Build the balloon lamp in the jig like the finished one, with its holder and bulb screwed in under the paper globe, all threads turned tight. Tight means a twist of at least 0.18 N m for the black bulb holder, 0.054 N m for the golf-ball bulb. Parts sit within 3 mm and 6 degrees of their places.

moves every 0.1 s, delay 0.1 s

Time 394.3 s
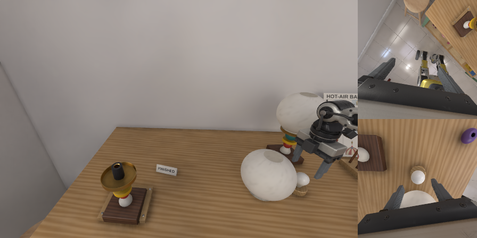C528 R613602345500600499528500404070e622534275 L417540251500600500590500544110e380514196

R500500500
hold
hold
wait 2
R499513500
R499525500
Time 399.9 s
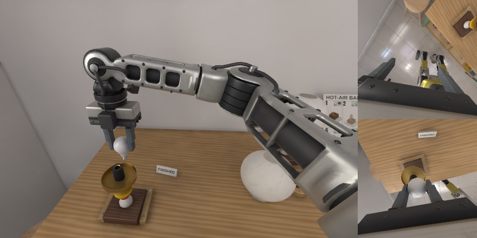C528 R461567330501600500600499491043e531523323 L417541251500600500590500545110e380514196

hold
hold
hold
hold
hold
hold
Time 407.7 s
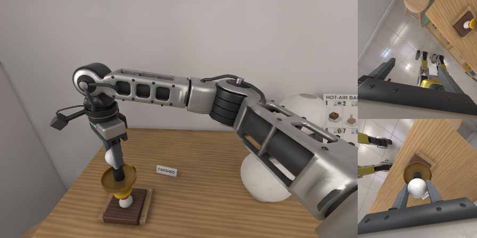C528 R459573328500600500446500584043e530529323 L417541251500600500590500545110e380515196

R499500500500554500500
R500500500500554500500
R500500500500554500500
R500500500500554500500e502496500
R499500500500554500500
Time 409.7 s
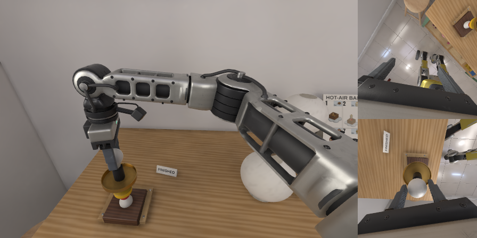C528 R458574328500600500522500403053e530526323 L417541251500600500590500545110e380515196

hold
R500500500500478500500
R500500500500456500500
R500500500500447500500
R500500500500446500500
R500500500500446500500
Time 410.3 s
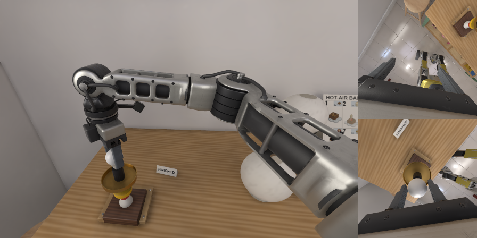C528 R458573328500600500581500441053e530527323 L417541251500600500590500545110e380515196

R500500500500446500500
R500500500500446500500
R500500500500446501500
R500500500500446501500
R500500500500446500500
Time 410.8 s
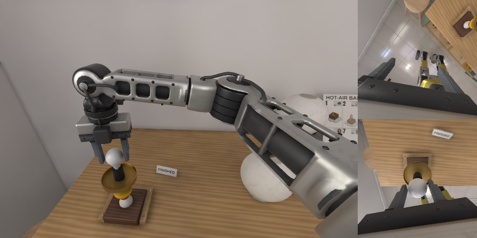C528 R458573328500600500593500536053e530528323 L417541251500600500590500545110e380515196

R500500500500446500500
R500500500500446500500
R501500500500446500500
R500500500500446500500
R500500500500446501500
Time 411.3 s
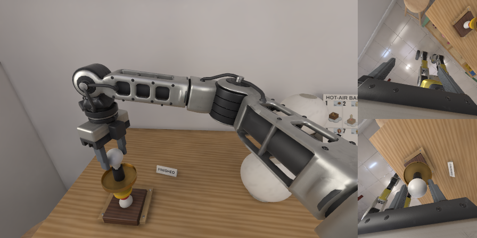C528 R459573328500600500520500598053e530528323 L417541251500600500590500545110e380515196

R500500500500446501500
R500500501500446500500
R500500500500446500500
R499500500500446500500
R500500500500446500500
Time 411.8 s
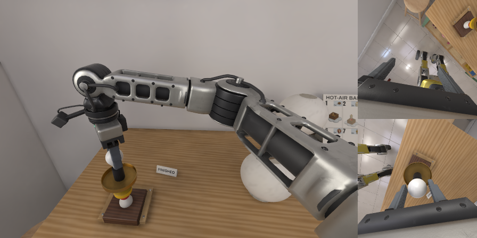C528 R459573328500600500428500569053e530529323 L417541251500600500590500545110e380515196

R500500500500446500500
R500501500500446500500
R500501500500446500500
R500500500499446500500
R500499500499446500500
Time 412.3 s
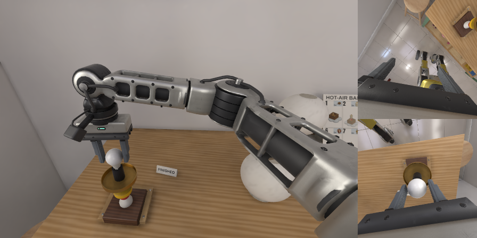C528 R458574328500600500403500477053e530529323 L417541251500600500590500545110e380515196

R500500500500446501500
R500500500500446501500
R500500500500450500500
R500500500500469500500
R500500500500488500500
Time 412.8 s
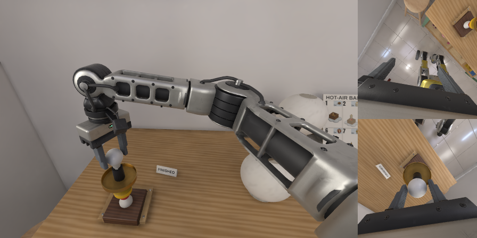C528 R458574328500600500454500411053e530530323 L417541251500600500590500545110e380515196

hold
R500500500500500500488
hold
hold
hold
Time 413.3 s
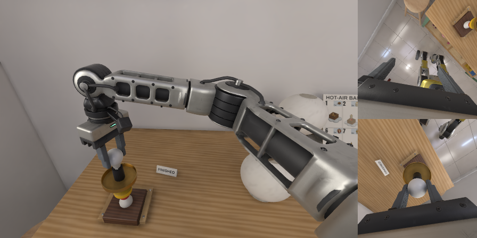C528 R458574328500600500456500410044e530530323 L417541251500600500590500545110e380515196

R500500500500504500500
R500500500500523500497
R500500500500543500500
R500500500500552500500
R500500500500553499500
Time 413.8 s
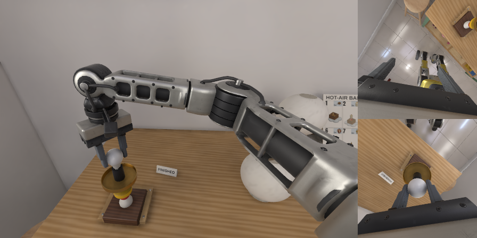C528 R458574328500600500417500444044e530530323 L417541251500600500590500545110e380515196

R500500500500554499500
R500500500500554500500
R500500500500554500500
R500500500500554499500
R500500500500554499500
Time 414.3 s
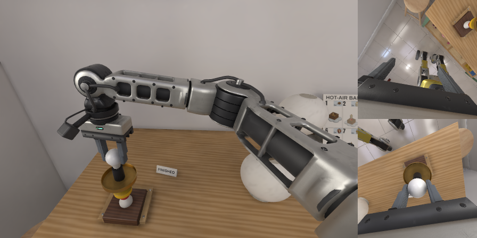C528 R458574328500600500408500539044e530529323 L417541251500600500590500545110e380515196

R500500500500554500500
R500500500500554500500
R500500500500554499500
R499500500500554499500
R500500500500554500500
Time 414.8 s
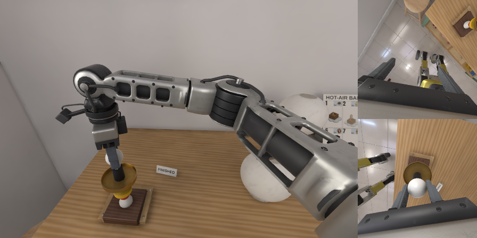C528 R459574328500600500483500599044e530529323 L417541251500600500590500545110e380515196

R500500500500554500500
R500500500500554500500
R499500500500554500500
R499500500500554500500e500494499
R500500500500554500500
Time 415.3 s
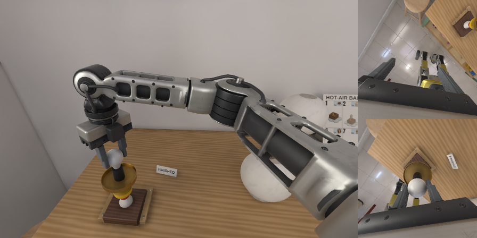C528 R458573328500600500574500567044e530527323 L417541251500600500590500545110e380514196

R500500500499554500500
R500500500499554500500
R500500501500554500500
R500500501500554499500
R500500500500554499500
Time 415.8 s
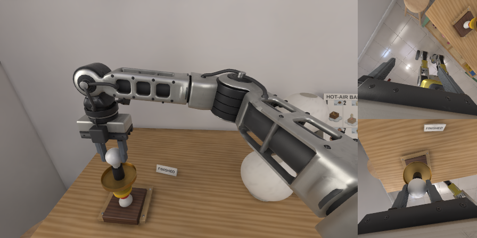C528 R459573328500600500597500474044e530526323 L417540251500600500590500544110e380514196

R500500500500554499500
R500500500500554500500
R500500500500554500500
R500500500500551499510
R500500500500532499500
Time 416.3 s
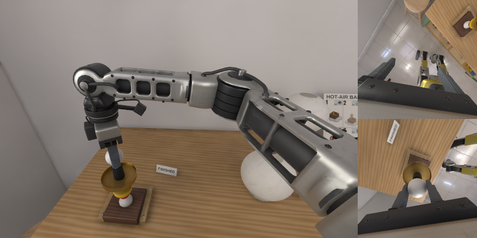C528 R458573328500600500532500405053e530525323 L417540251500600500590500545110e380514196

R500500500500512500500
hold
hold
hold
R500500500500477500500
R500500500500455500500
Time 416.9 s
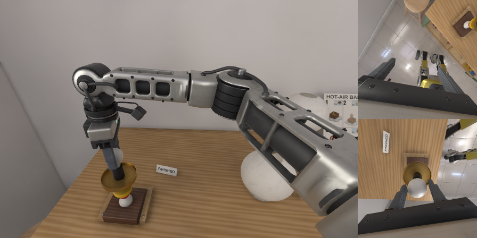C528 R458573328500600500525500403054e530525323 L417540251500600500590500545110e380514196

R500500500500447500500
R500500500500446500500
R500500500500446500500
R500500500500446500500
R500500500500446500500
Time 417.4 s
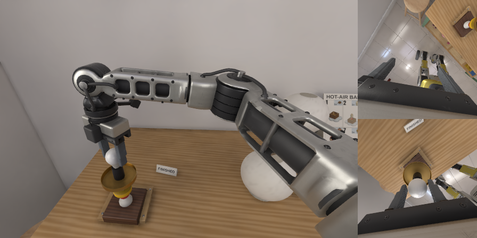C528 R458573328500600500595500467054e530526323 L417540251500600500590500545110e380514196

R500500500500446501500
R500500500500446501500
R500500500500446500500
R500500500500446500500
R500500500500446500500
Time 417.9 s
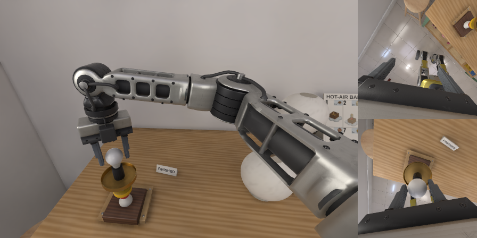C528 R458573328500600500578500562054e530527323 L417540251500600500590500545110e380514196

R501500500500446501500
R500500500500446501500
R500500500500446500500
R500500500500446500500
R500500500500446500500
